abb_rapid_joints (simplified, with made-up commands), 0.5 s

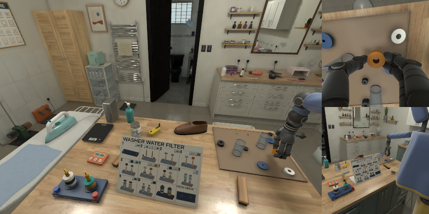R joints 109 84 -124 80 -74 4 -59, 573 -879 89, 1 0 -100, -83 56 -1, 39, tips 0 -31 177, 15 31 178, -15 30 178. Torso joints 807. Base. Camera 141 -35 786, 83 -21 -51, -25 -97 -1
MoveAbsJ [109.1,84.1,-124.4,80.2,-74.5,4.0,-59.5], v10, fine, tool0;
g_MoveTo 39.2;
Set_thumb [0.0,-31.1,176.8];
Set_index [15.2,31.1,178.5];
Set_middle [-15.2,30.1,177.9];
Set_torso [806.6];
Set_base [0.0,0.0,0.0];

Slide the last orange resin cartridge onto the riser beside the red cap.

MoveAbsJ [111.7,83.0,-117.1,94.3,-84.1,1.8,-44.7], v300, fine, tool0;
g_MoveTo 24.4;
Set_thumb [0.0,-20.2,173.8];
Set_index [15.2,22.1,176.4];
Set_middle [-15.2,23.1,176.8];
